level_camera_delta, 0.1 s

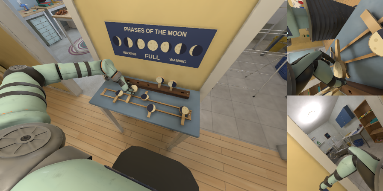R 353 30 240, -29 5 96, 96 3 29, 81, tips 13 -10 103, 18 89 104, 3 90 105. L -90 468 395, 57 73 37, -36 -18 92, 33, tips 13 -7 104, 13 -69 105, 6 -37 54. Base. Head 20 46. Camera 1347, -4 81 59, 100 5 0

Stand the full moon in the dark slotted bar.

R500500500500500500500 L516478505523508488485t501488499i501511499m500499499 B500500500
